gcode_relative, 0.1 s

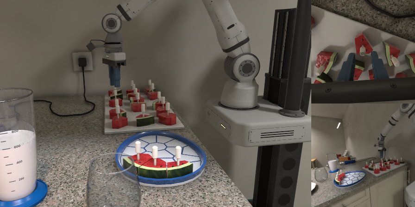R 560 -42 101, 0 0 -100, 42 -91 0, 28. Camera 581 1024 323, -16 -95 -28, -99 17 -1

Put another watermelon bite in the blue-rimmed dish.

G91 G1 X0.0 Y-0.3 Z-7.4
